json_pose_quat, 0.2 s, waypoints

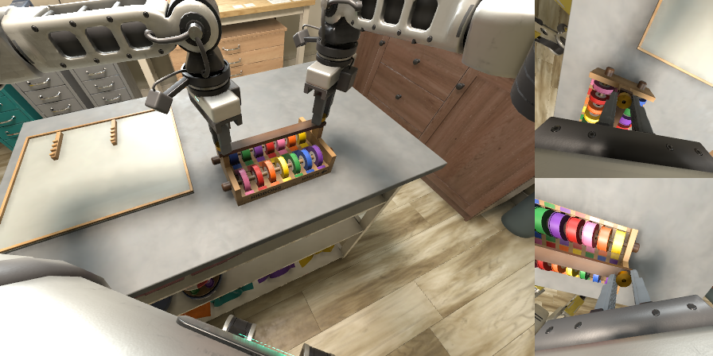R 549 38 121, 0 0 -100, 94 -33 0, 25. L 396 210 122, 0 0 -100, 62 78 0, 23. Base. Head 18 52. Camera 112 23 428, 59 19 -79, 31 -95 0
{"right": {"position": [0.549, 0.038, 0.121], "rotation": [0.001, -0.815, -0.580, 0.001], "gripper": 0.025}, "left": {"position": [0.396, 0.210, 0.122], "rotation": [0.000, -0.328, -0.945, -0.001], "gripper": 0.023}, "base": [0.000, 0.000, 0.000], "head": [0.312, 0.906]}

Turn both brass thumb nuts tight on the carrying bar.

{"right": {"position": [0.549, 0.038, 0.123], "gripper": 0.040}, "left": {"position": [0.396, 0.210, 0.123], "rotation": [0.000, -0.327, -0.945, -0.001], "gripper": 0.033}, "head": [0.311, 0.906]}
